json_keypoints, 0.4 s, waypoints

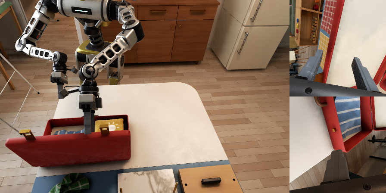R 472 -5 128, 70 25 -67, 64 22 74, 0. L 739 310 285, 74 26 -62, -58 -20 -79, 56. Base. Camera 1100 573 841, -71 -14 -68, -23 97 3
{"right": {"points": [388.1, -34.9, 208.3, 465.6, -7.6, 120.3, 478.3, -3.3, 135.1]}, "left": {"points": [650.3, 278.7, 359.4, 716.9, 302.2, 255.1, 761.5, 317.7, 315.1]}, "base": [0.0, 0.0, 0.000]}

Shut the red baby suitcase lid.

{"right": {"points": [388.5, -35.0, 208.8, 465.8, -7.7, 120.6, 478.6, -3.3, 135.3]}, "left": {"points": [666.8, 284.7, 341.8, 733.5, 308.2, 237.6, 778.1, 323.7, 297.7]}, "base": [0.0, 0.1, 0.000]}
